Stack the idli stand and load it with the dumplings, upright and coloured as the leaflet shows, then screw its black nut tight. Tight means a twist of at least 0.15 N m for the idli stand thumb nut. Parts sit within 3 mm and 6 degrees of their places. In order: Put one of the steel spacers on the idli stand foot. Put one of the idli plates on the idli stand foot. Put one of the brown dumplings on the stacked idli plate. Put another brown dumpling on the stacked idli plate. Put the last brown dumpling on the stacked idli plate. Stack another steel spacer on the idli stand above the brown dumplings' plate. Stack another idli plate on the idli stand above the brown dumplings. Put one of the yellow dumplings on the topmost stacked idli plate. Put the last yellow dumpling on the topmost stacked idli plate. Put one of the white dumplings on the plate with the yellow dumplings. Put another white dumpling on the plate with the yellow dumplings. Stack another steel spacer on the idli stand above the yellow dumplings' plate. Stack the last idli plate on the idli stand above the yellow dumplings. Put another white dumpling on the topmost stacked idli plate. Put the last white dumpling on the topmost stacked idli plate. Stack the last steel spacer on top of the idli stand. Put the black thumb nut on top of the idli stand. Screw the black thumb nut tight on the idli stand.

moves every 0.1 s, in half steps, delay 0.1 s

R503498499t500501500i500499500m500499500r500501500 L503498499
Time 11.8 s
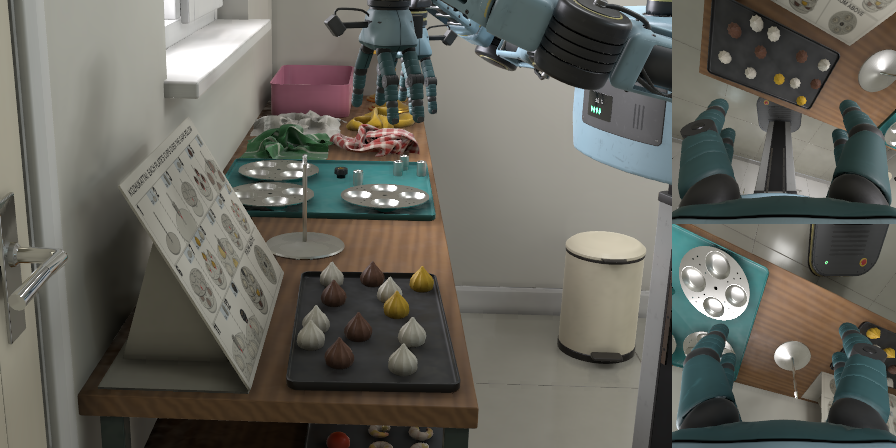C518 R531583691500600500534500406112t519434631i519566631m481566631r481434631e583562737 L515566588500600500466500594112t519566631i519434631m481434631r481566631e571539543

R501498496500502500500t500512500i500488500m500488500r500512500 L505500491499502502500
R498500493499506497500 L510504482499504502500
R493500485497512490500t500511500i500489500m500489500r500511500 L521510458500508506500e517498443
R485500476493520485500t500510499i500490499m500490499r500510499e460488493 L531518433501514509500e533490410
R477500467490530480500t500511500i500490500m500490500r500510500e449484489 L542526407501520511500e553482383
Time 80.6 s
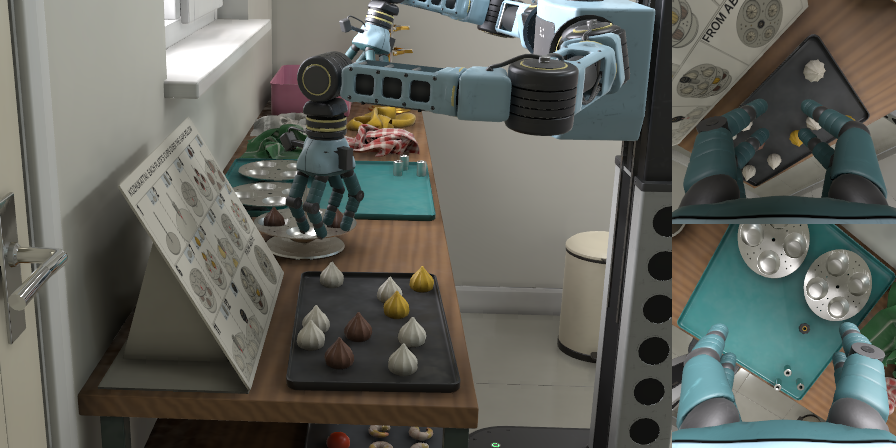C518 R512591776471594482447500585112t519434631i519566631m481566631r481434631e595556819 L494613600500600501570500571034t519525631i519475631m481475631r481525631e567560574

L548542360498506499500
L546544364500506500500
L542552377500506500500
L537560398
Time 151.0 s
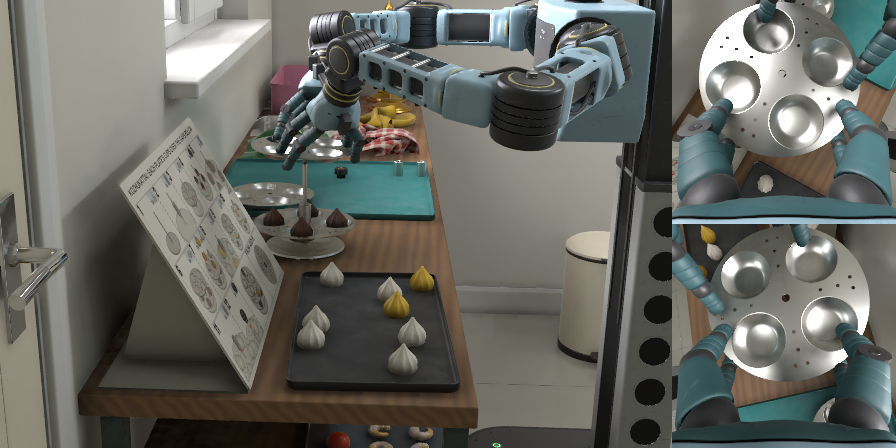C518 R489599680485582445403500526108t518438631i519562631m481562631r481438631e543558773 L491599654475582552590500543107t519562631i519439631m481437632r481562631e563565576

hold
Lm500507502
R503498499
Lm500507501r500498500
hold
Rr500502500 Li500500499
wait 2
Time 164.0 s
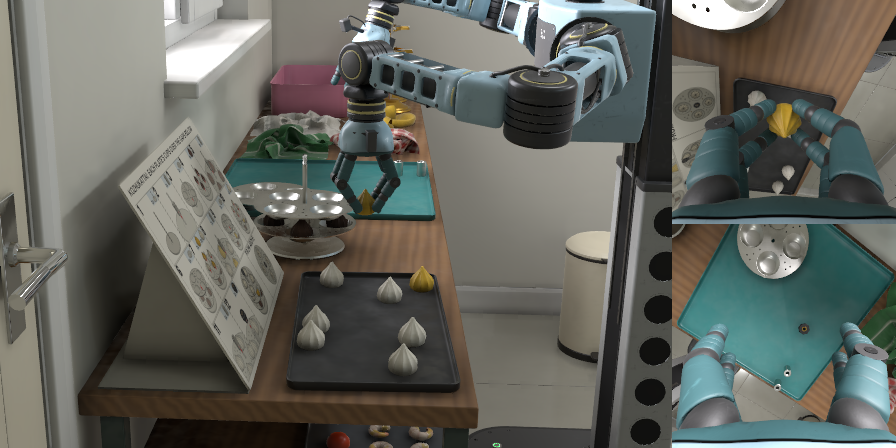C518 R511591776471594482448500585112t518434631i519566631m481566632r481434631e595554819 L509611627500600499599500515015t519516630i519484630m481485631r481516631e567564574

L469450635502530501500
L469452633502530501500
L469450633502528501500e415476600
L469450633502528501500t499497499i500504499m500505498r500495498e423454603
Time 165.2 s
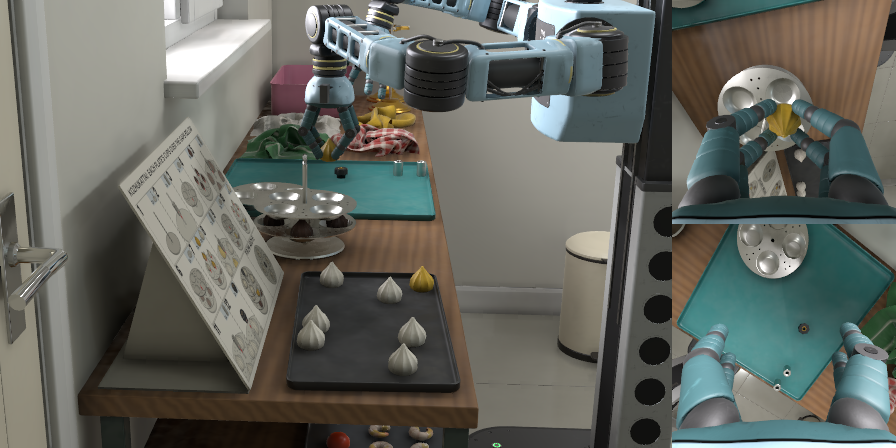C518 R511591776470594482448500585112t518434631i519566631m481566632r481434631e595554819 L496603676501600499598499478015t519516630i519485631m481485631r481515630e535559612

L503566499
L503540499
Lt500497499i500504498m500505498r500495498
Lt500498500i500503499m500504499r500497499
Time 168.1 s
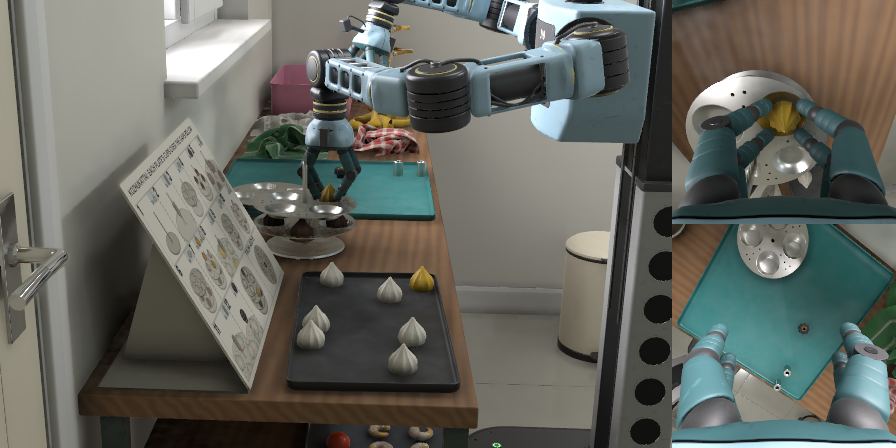C518 R511591776470594482448500585112t518434631i519566631m481566632r481434631e596554819 L496621675500600500597500477024t519520631i519480631m481481631r481520631e537567610

L501498498m500497501
hold
hold
L501498498m500497500
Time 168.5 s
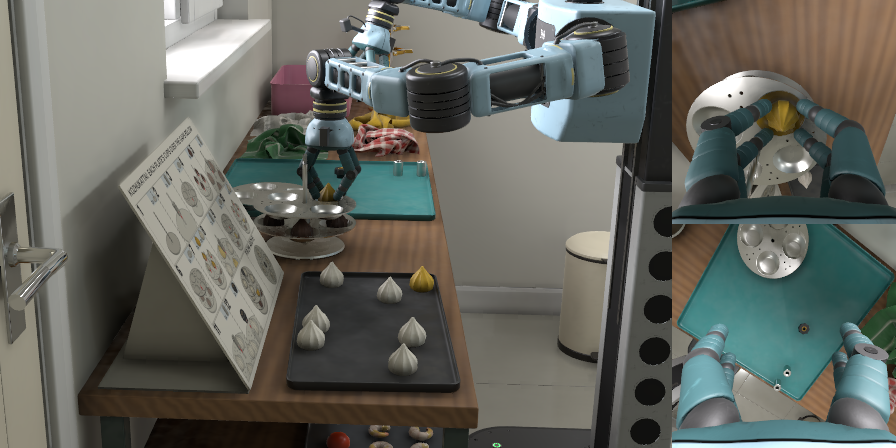C518 R511591776470594482448500585112t518434631i519566631m481566632r481434631e595554819 L496621675500600500597500477025t519521631i519480631m481479631r481520631e537567611

Lm500498500
Lm500499500
Lm500501500
hold
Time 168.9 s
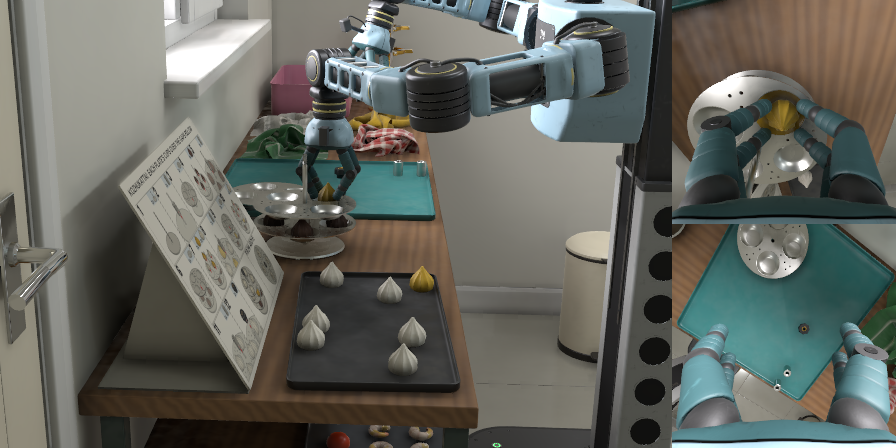C518 R511591776470594482448500585112t518434631i519566631m481566632r481434631e595554819 L496621675500600500597500477025t519521631i519480631m481478631r481520631e537567611

hold
L499500502m500501500r500501500
L496500505t500495500i500505500m500505500r500496500
L496498507
Lm500505500
Lt500497499i500504499m500505499r500496499
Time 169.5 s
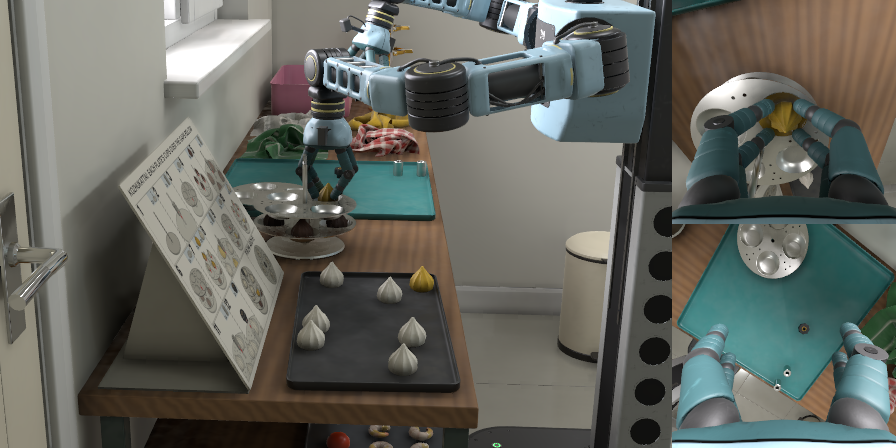C518 R511591776470594482448500585112t518434631i519566631m481566632r481434631e596554819 L495621676500600500597500477017t519517631i519483631m481482631r481517631e536567612

Lt500497499i500504499m500505499r500496499
Lt500500499i500502499m500502499r500499499
Lt500504500i500497500m500497500r500503500
Lt500507501i500493501m500493501r500507501
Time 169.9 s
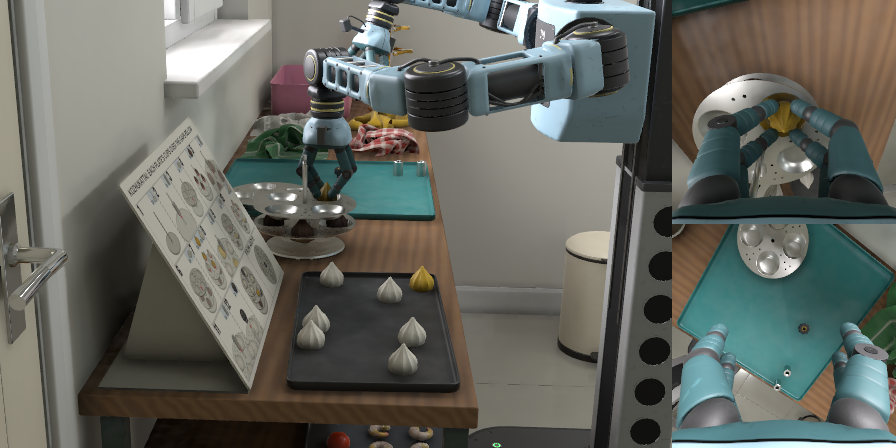C518 R511591776470594482448500585112t518434631i519566631m481566632r481434631e596554819 L495621677500600500597500477012t519515630i519486630m481486630r481514630e536567612

Li500493501
hold
hold
hold
L501488496
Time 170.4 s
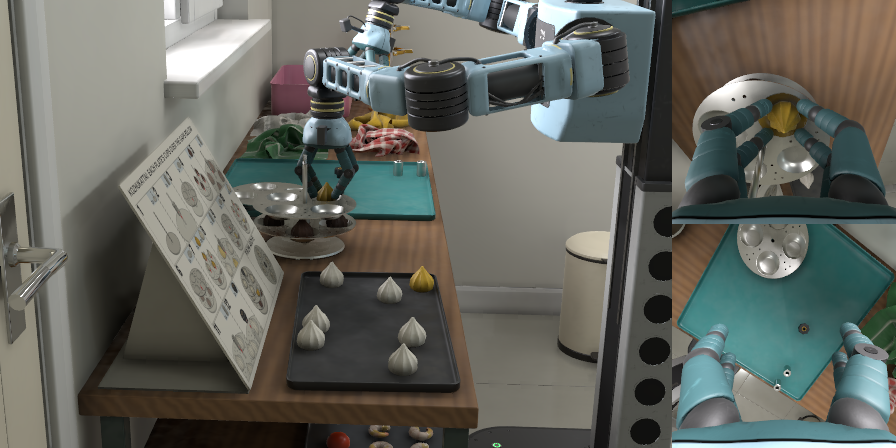C518 R511591776470594482448500585112t518434631i519566631m481566632r481434631e596554819 L495621677500600500597500477025t519521631i519480631m481480631r481520631e536567612

L503474497
L504448495
L511428493
L525428481500498500500
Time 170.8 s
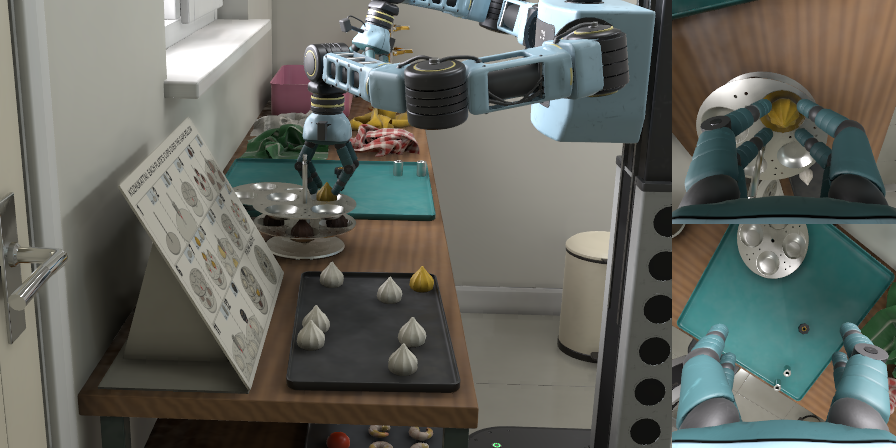C518 R511591776471594482448500585112t518434631i519566631m481566632r481434631e596554819 L495619676500600500597500477025t519521631i519479631m481479631r481521631e536566612

L544444464500496500500
L567474445500494500500
L588500428501494498500
L600518416501492498500
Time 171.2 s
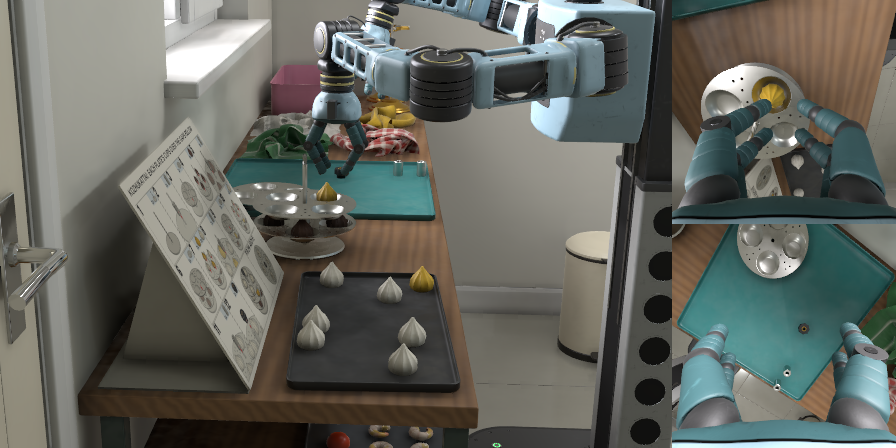C518 R511591777471594482448500585112t518434631i519566631m481566632r481434631e596554819 L500609673499600500598501479025t519521631i519479631m481479631r481521631e538562606

L606526407501492498500
L602528399499490497500
L596530393499490497500
L584530383499490497500
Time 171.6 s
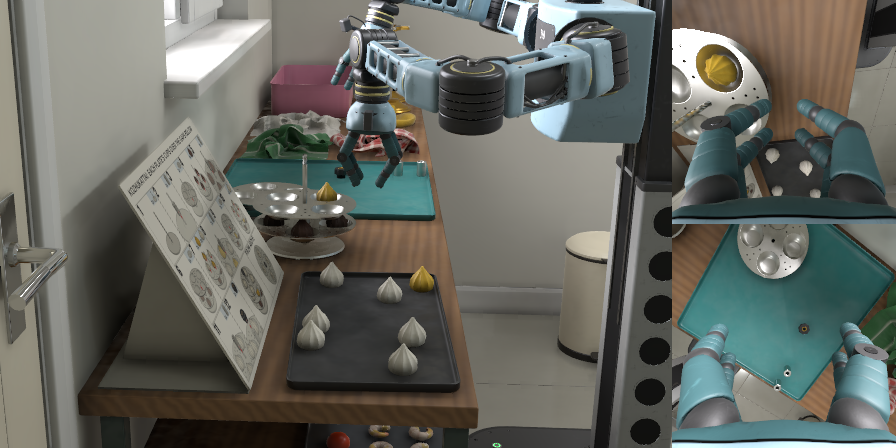C518 R511591776470594482448500585112t518434631i519566631m481566632r481434631e596554819 L515612660499600501598501483025t519521631i519479631m481479631r481521631e548564590

L570532376499490497500
L556532367499492497500
L543530362499492497500
L533530359499492497500
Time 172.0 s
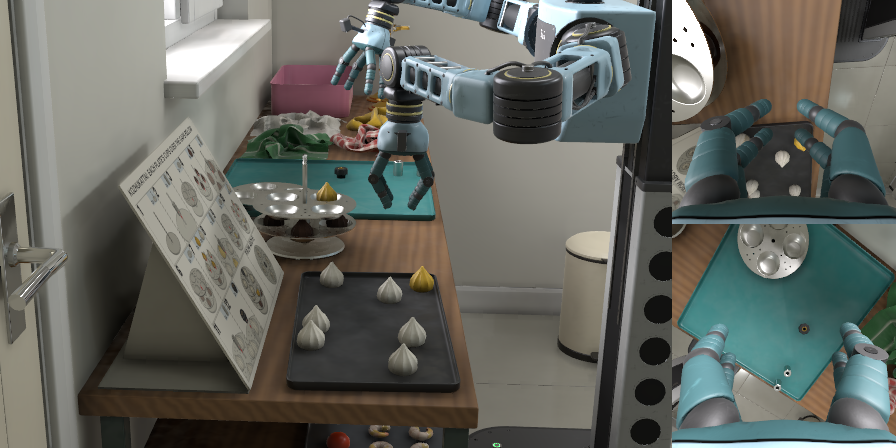C518 R511591776470594482448500585112t518434631i519566631m481566632r481434631e595554819 L527617641499600501599501488025t519521631i519479631m481479631r481521631e565563575

L527532364499492497500
L522542381498492499500
L518552405498494499500
L511554436
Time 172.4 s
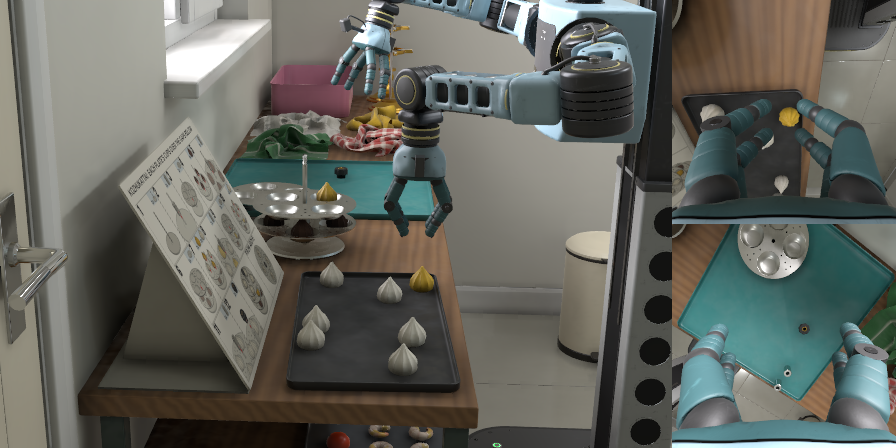C518 R512591776470594482448500585112t518434631i519566631m481566632r481434631e595554819 L531622621500600501600500492025t519521631i519479631m481479631r481521631e585559566

L508546465
L504530482
L504516493
hold
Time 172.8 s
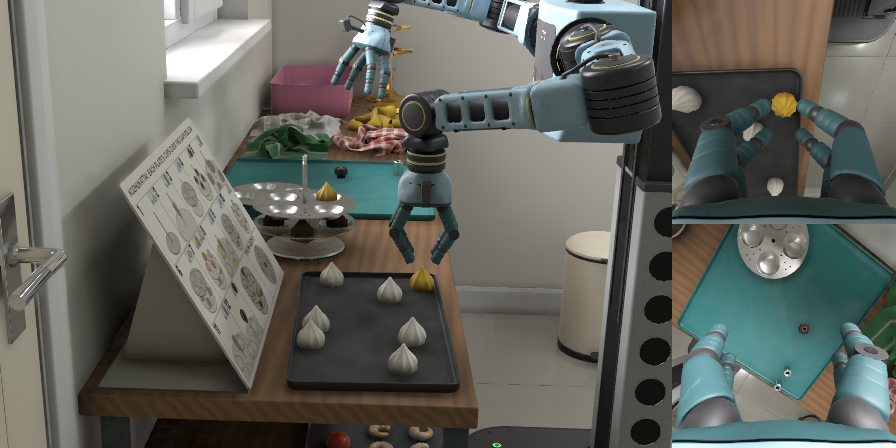C518 R511591776471594482448500585112t518434631i519566631m481566632r481434631e595554819 L533629613500600500600500494025t519521631i519479631m481479631r481521631e591558565

hold
L502500501
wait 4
L499500502
hold
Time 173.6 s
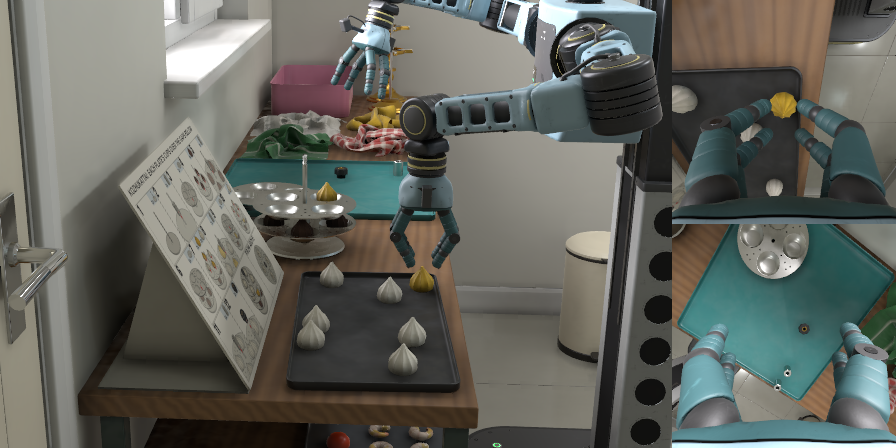C518 R511591776470594482448500585112t518434631i519566631m481566632r481434631e595554819 L533630613500600500600500494025t519521631i519479631m481479631r481521631e591558565

hold
hold
L502498501
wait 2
L502506501502498501500
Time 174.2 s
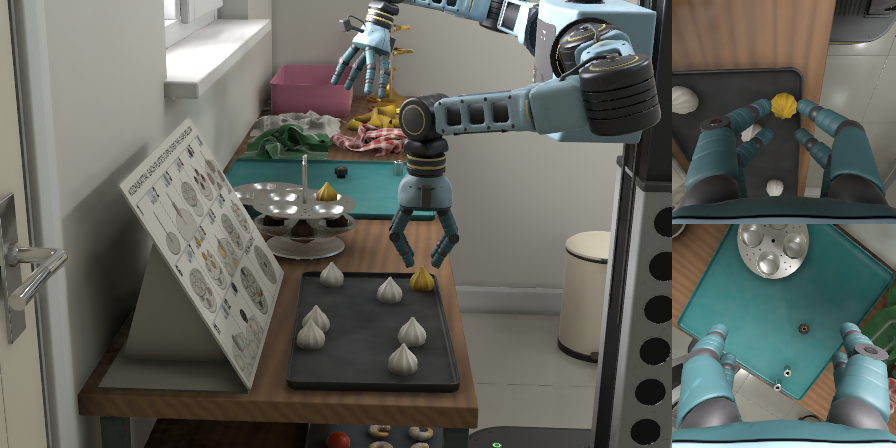C518 R511591776470594482448500585112t518434631i519566631m481566632r481434631e595554819 L533630613500600500600500494025t519521631i519479631m481479631r481521631e590558565

L502514501
L503528499
L503538499
L503540499
